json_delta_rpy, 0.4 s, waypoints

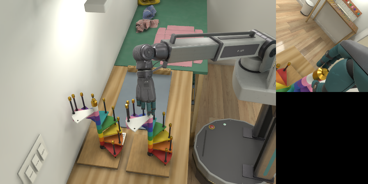R 494 601 1148, 0 0 -100, -33 94 0, 31, tips 15 25 122, 24 70 123, 7 71 123, -9 32 78, -19 32 71. Base. Camera 290 1380 1966, 23 -71 -67, -96 -27 -4

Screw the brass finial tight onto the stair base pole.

{"arm": {"position": {"x": -0.4, "y": 1.2, "z": 0.1}, "rotation": {"roll": -0.1, "pitch": 0.2, "yaw": -0.1}, "grip": 0.21, "thumb": {"thumb_x": 0.0, "thumb_y": 5.0, "thumb_z": 0.0}, "index": {"index_x": 0.0, "index_y": -7.4, "index_z": 0.0}, "middle": {"middle_x": 0.0, "middle_y": -6.3, "middle_z": 0.0}, "ring": {"ring_x": -0.2, "ring_y": -0.1, "ring_z": -0.7}, "little": {"little_x": 0.3, "little_y": 0.5, "little_z": 0.2}}, "base": {"forward": 0.1, "left": -0.2, "turn_left": 0.0}}
